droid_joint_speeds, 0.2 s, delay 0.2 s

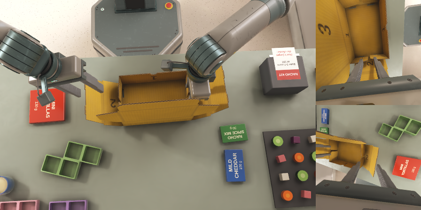R joints 100 31 -81 82 -73 91 -127, 674 -117 155, 0 30 -95, 2 -95 -30, 62. L joints 101 32 -93 85 98 -93 -35, 676 187 79, 1 0 -100, -100 -2 -1, 41. Torso joints 530. Base. Camera 938 61 899, -27 2 -96, 6 100 1

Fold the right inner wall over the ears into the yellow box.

[-0.29, 0.18, -0.07, 0.17, -0.17, -0.24, -0.12, 0.52, 0.00, 0.00, 0.00, 0.00, 0.00, 0.00, 0.00, 0.67, -0.001, 0.000, 0.000, 0.00]
